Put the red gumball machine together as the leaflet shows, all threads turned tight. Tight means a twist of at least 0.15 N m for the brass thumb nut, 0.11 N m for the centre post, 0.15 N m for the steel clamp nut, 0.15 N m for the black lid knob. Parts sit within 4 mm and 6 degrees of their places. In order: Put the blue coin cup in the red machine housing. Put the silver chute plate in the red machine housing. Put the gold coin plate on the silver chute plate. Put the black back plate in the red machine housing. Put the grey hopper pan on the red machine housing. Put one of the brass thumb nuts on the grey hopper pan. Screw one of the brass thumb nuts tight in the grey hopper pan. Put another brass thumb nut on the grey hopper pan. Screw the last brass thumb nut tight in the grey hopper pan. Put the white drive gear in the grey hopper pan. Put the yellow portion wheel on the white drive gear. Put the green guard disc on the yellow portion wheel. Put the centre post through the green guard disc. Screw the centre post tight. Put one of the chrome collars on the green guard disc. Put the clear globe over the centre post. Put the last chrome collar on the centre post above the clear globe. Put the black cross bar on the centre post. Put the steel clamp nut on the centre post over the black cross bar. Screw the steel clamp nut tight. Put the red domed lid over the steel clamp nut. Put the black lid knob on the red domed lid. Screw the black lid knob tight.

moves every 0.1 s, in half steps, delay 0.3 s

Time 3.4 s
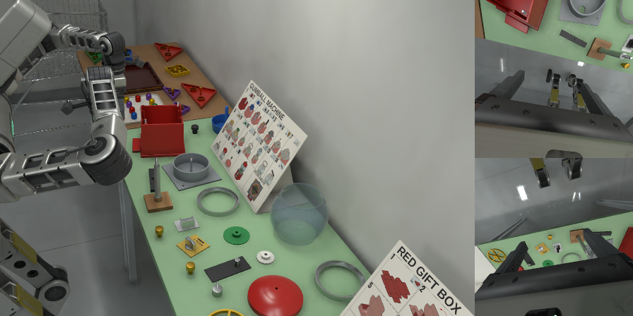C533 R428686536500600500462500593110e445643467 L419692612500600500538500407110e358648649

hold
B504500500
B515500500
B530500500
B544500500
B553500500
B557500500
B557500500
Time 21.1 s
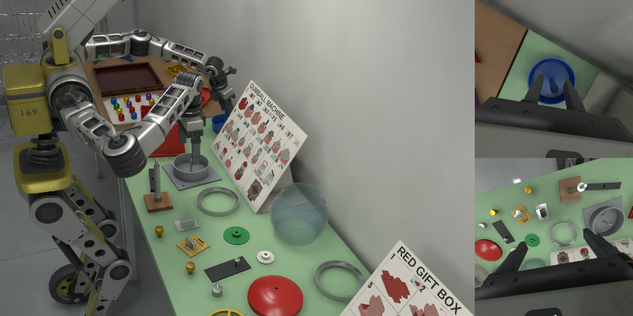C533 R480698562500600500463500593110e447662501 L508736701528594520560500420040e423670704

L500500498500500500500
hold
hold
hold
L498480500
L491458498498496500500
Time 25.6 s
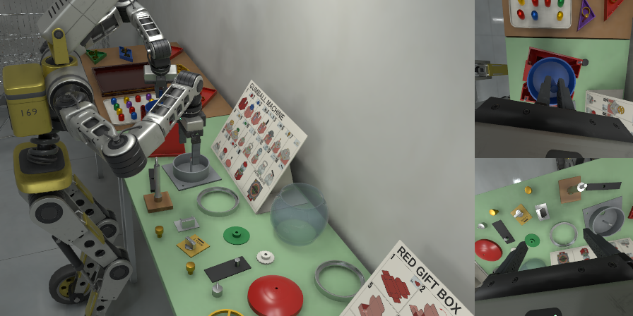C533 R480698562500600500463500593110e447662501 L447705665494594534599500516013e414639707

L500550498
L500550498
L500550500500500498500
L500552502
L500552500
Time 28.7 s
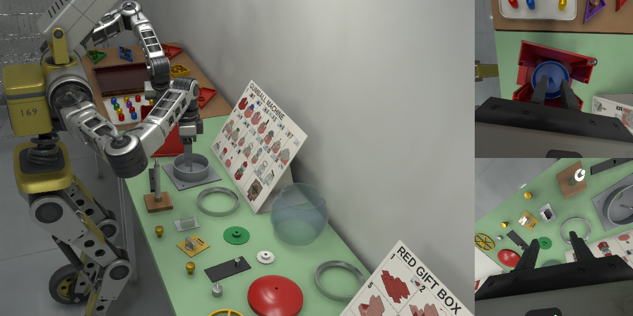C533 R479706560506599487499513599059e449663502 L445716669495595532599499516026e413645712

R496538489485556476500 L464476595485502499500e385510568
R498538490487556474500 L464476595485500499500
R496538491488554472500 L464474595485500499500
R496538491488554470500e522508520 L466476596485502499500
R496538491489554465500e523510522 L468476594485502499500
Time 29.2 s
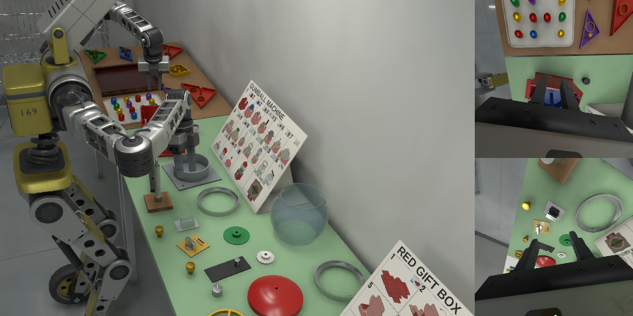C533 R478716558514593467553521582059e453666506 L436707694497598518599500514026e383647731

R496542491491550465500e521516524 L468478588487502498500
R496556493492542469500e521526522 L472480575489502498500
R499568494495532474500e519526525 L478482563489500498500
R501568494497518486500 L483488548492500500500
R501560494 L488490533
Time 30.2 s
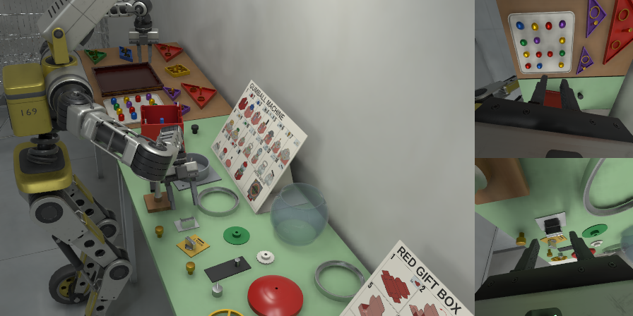C533 R478743553522582447592501540059e460675514 L424699727500600499599500513026e353657737

hold
hold
R502512491500502498500
R507526482
R508532478
R508530480502500500500
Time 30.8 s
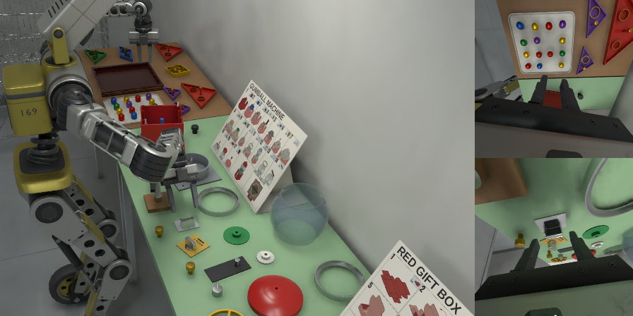C533 R478744552523582447592500539059e460675513 L424699727500600500599500513026e353657737

R507524484
R506518489
R503508495
R500502498
hold
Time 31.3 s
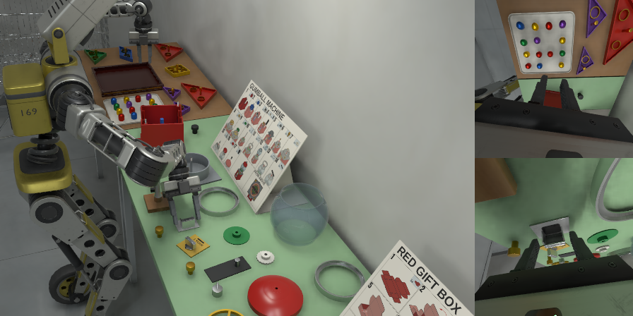C533 R480751547523582447592499539059e458677511 L424699727500600500599500513026e353657737

hold
R500500500500500500460
R500500500500500500460
R500500500500500500460
R500500500500500500490
R500500500500500500490
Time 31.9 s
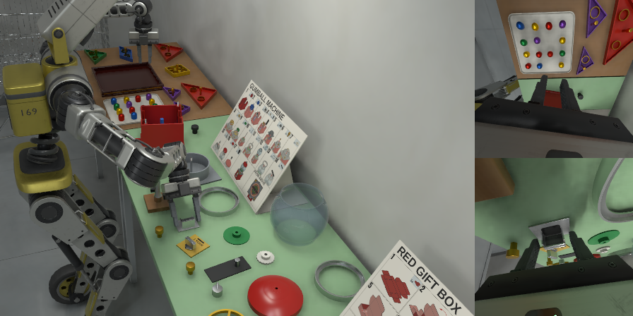C533 R480752547523582447592499539039e458677511 L424699727500600500599500513026e353657737

R500500500500500500490
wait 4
R500478500
R500454500
R499430504
R498414509502502498500
R495408527506508491500
R491410549511514484500
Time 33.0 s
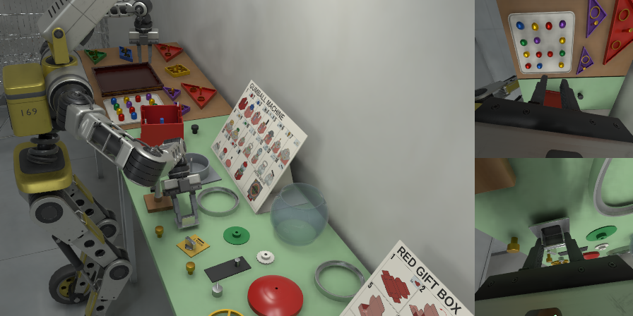C533 R480745547523582448592499539039e456674509 L424699727500600500599500513026e353657737

R489420569518520476500e533470534
R486436582523524471500e543454553 Le498494498
R484458595526528468500e551448573
R482476604530530466500e552446590
R481484610534532467500e547442603
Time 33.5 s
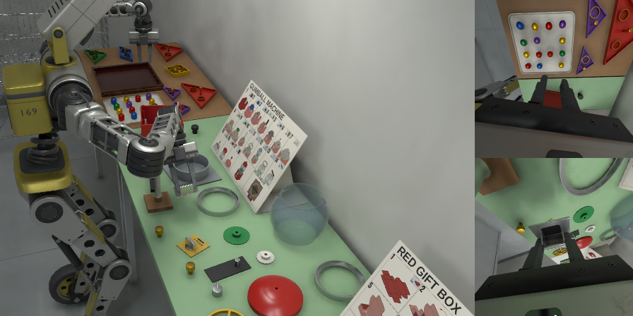C533 R478721560529584454595481526039e462665515 L424699727500600500599500513026e353656736

R479488610537532468500e537442607
R481488610539532468500e524438611
R481486610541532469500e511444616
R479486610541532471500e501450616
R479488610542530473500e495466611
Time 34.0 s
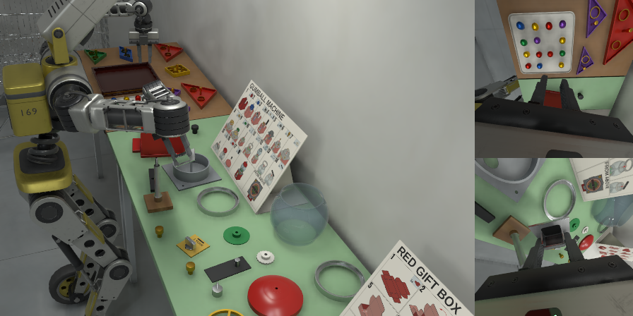C533 R473715589545584469586450489039e473650543 L424699727500600500599500513026e353656736

R481486610544530473500
R481486610544530475500e483488601
R479486610546528477500e473480599
R479486610547528479500e470490594
R479490610547526480500
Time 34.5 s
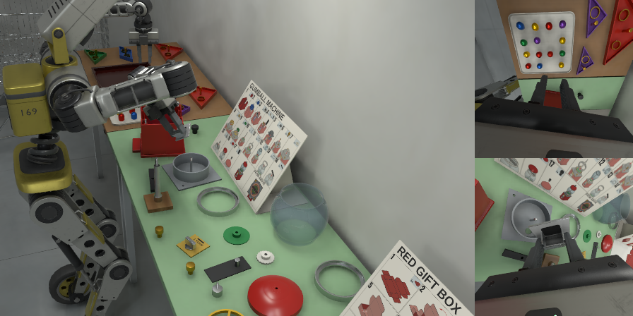C533 R467712619560579486561443445039e471641574 L424699727500600500599500513026e353656736

R481496608549526480500
R480498606549524482500
R480498604548522484500
R483498591544518487500
R486498576537514489500
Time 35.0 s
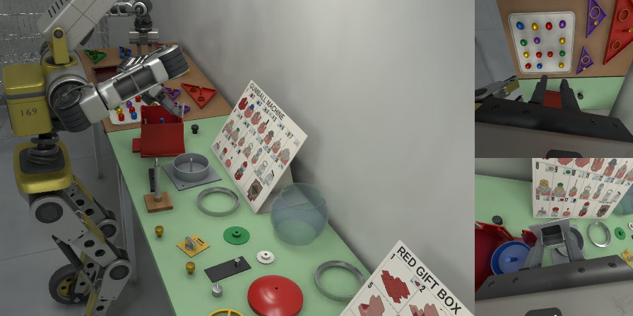C533 R461709649573568501533466412039e462644599 L424699727500600500599500513026e353656736

R489500557529510492500
R492500542521508494500
R498500523512504498500
hold
hold
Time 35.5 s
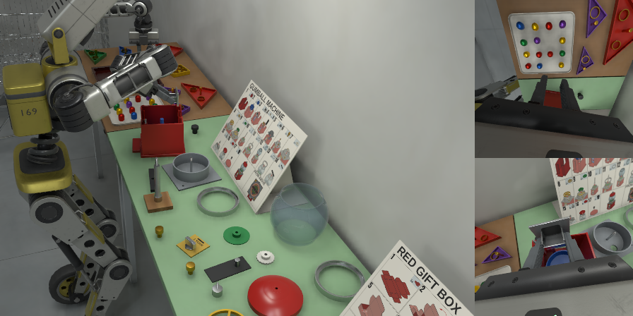C533 R457709670580558512517497402039e453650612 L424699727500600500599500513026e353656736

hold
B499500500
B491500500
B477500500
B462500500
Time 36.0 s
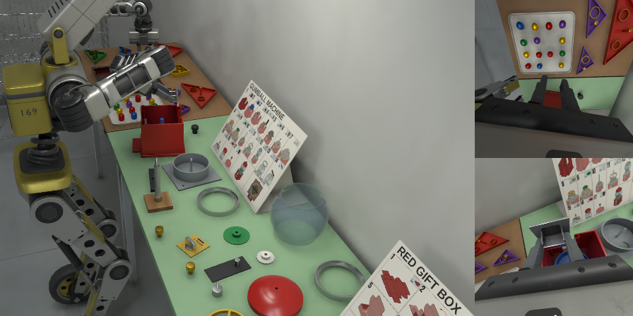C533 R457709672581557513516500401039e453650612 L424699727500600500599500513026e353656736

R493496497 B451500500
B448500500
B452500500
B462500500
B476500500
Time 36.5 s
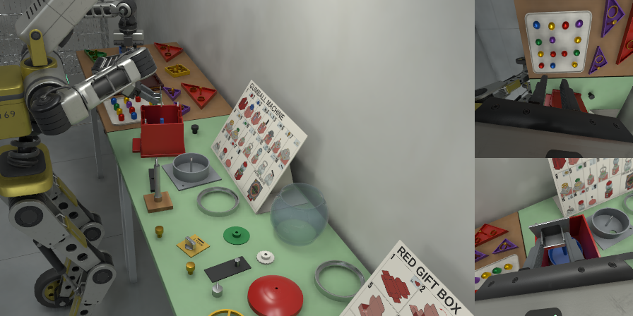C533 R437709664581557513516500401039e434650604 L404699719500600500599500513026e334656729

hold
hold
hold
hold
hold
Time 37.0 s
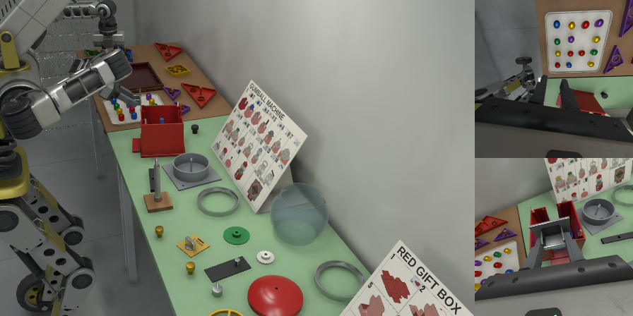C533 R427709660581557513516500401039e423650600 L394699715500600500599500513026e323656724

hold
R502512500
R500524500500502500500
R500530502
R502530502
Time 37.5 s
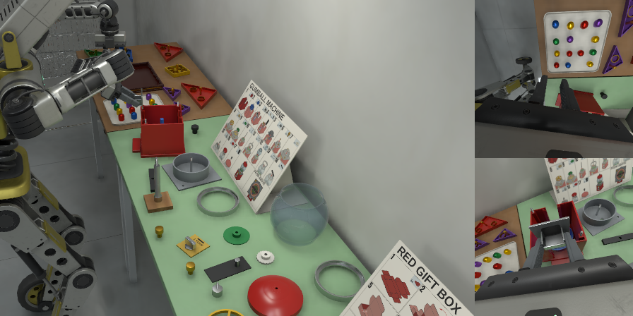C533 R427710660581558513516500401039e424650600 L394699715500600500599500513026e324656724

R502522500
R500516500
hold
R500502500
hold
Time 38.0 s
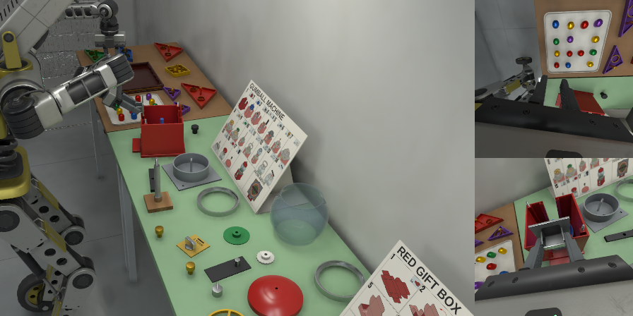C533 R428717660581558513515500401039e423654602 L394699715500600500599500513026e324656724

hold
R500500500
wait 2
R500502500
R498504500502500500500
R496506499
R498506498502500500500
R500506500
R500508500
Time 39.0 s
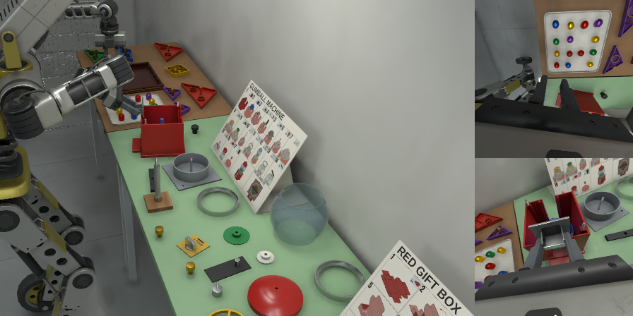C533 R427718660581557513515501401039e423655602 L394699715500600500599500513026e324656724

R500510500
R500508500
R500506500
hold
hold
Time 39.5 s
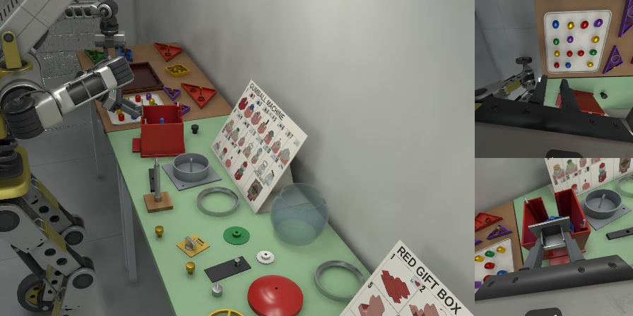C533 R427720660581557513515501401039e423656602 L394699715500600500599500513026e324656724

hold
R498516500
R498536500
R500546500
R500550500
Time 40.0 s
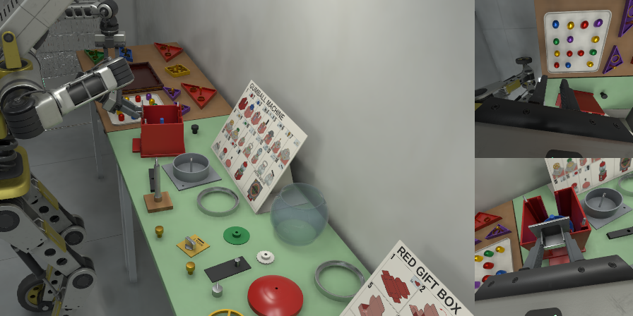C533 R427722660581557513515501401039e423658603 L394699715500600500599500513026e324656724

R500552500e499544504
R500552500e500552502 Le500500500
R500552500e498552500
R498550500e499552496
R498548500e497548496
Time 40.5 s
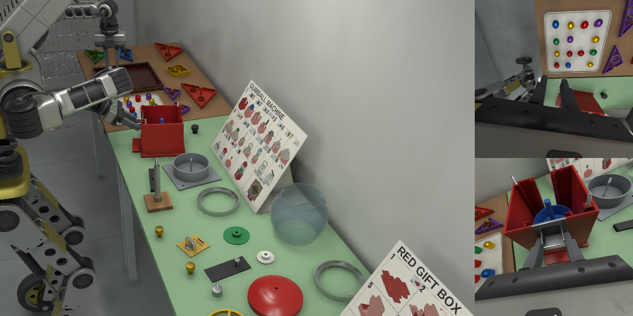C533 R427736660581557513515501401039e422668604 L394699715500600500599500513026e324656724

R500546500e495542497
R498534500e495532497
R498524500e496522499
R500512500e500510498
hold
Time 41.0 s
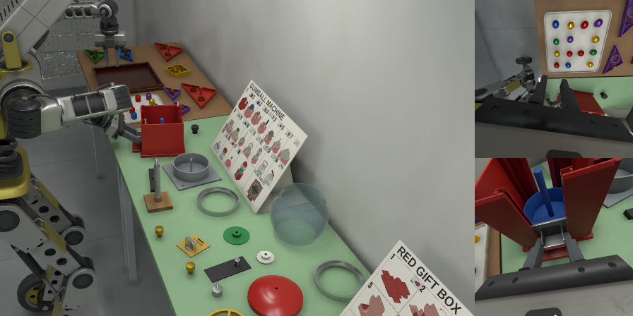C533 R427748660581557513515501401039e421681604 L394699715500600500599500513026e324655724

hold
hold
hold
R500500500500500500511
hold
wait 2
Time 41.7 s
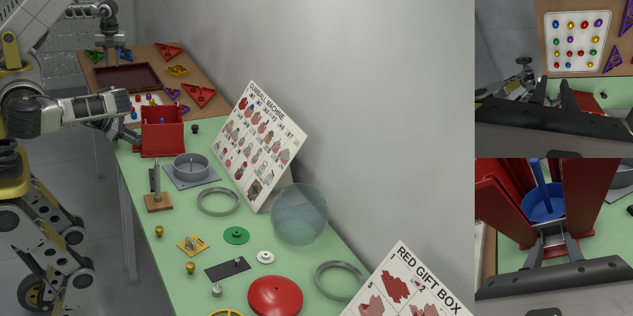C533 R427750660581557513515501401047e421682604 L394699715500600500599500513026e324656724

R494496499
R485490497
R485490497
R494494499e500508498
Re502504498
hold
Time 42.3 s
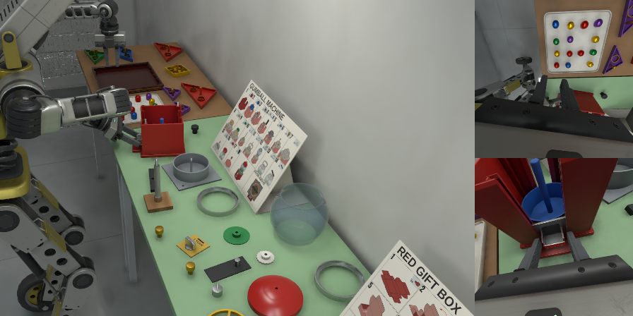C533 R425748660581557513515501401050e420681604 L394699715500600500599500513026e324656724

hold
R483488497500500500509e500506498
R468474494e500506498
R473452489498500502500e511484494
R488430482497500505500e524464487
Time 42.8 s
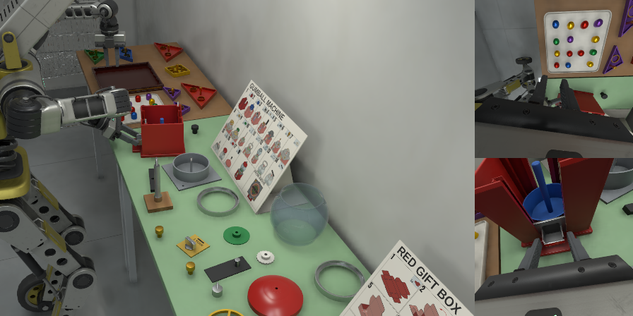C533 R424748660581557513515501401050e420682604 L394699715500600500599500513026e324656724

R508416468494500509500
R522414457490498512500e546430462
R531418449489498514500e546404454 Le500500500
R533426442487498517500e540386443
R537438431484496522500e540404425
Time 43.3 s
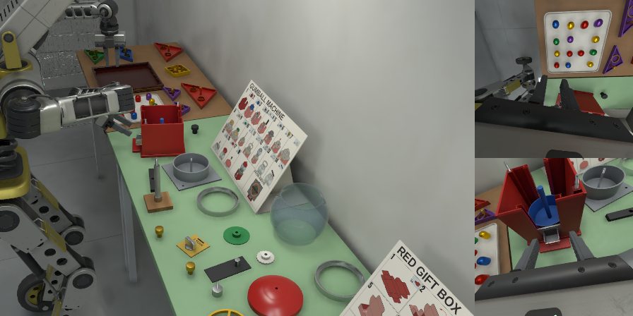C533 R421730654578562512516499401059e428671598 L394699715500600500599500513026e324655724

R544450422482496524500e545436406
R548468415481496526500e544464393
R550484413481494526500
R550494411481494528500
R549498409481494528500
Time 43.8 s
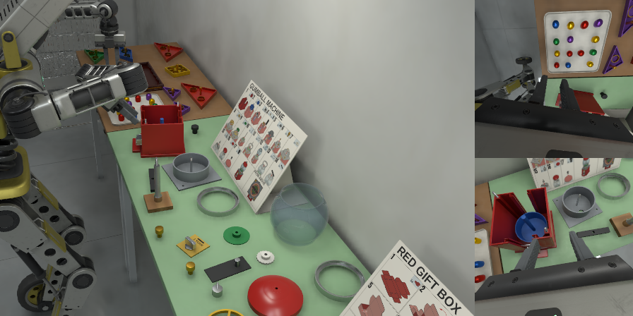C533 R431713636564577505521488403059e440650575 L394699715500600500599500513026e324656724

R549502409483494528500
R549502409483492528500
R549502409483492530500
R549502407483492530500
R549500407483492530500
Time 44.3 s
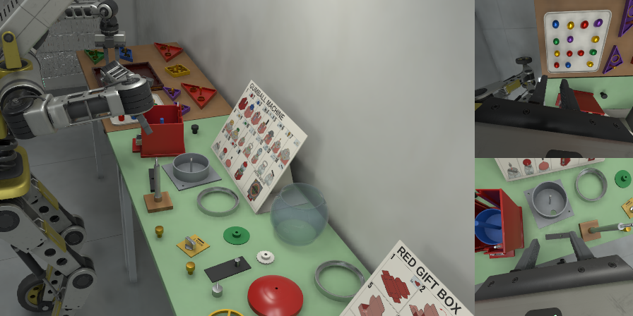C533 R445712611542591494532479408059e446651544 L394699715500600500599500513026e324656724

R549500409485490529500e480502431
R549500409485490529500e480502441
R549500409485490529500
R547508409488492531500
R548518411487492529500
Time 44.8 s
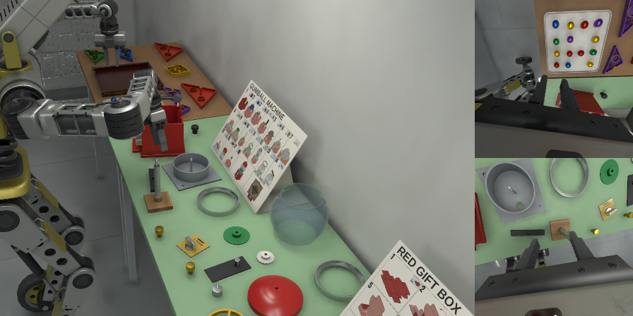C533 R459712585515597483546478414059e441653522 L394699715500600500599500513026e324656724

R546532415489490527500
R544546422491490526500
R542554422491492526500
R540556425491492526500
R540556425491492526500
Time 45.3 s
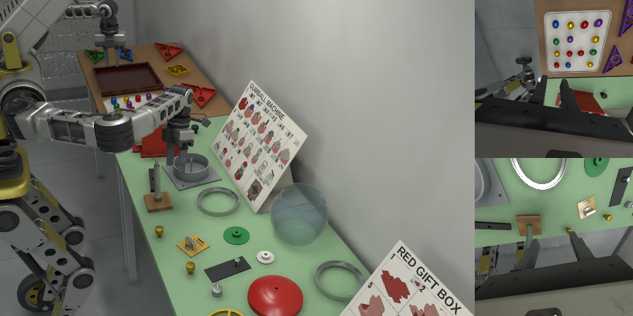C533 R472717561490596473558483421059e439659515 L394699715500600500599500513026e324656724

R540554425491494526500
R539550429492494524500
R537546438494494522500
R529540449495494517500
R519536460496494511500
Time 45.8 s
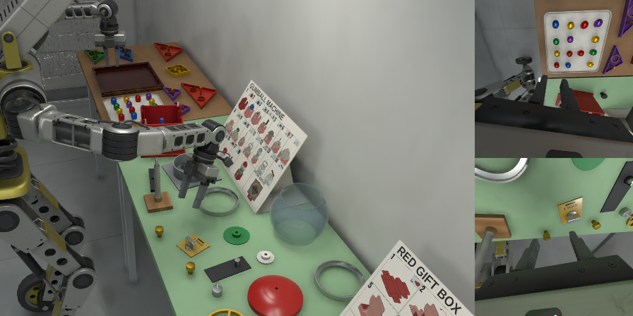C533 R483733540467587464566494425059e443668522 L394699715500600500599500513026e324656724

R507528474499496504500
R497520486
R495512495500500500500
hold
hold
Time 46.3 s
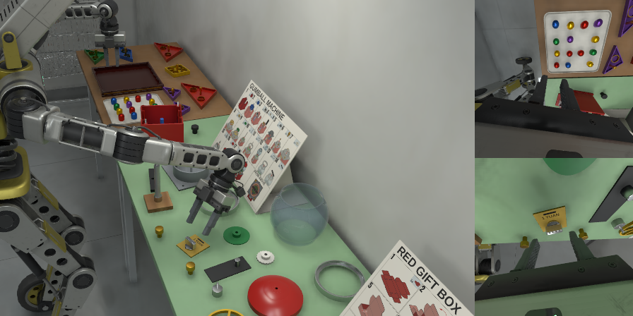C533 R488742529459582460569500428059e445675530 L394699715500600500599500513026e324656724

hold
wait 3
R502500500
hold
hold
hold
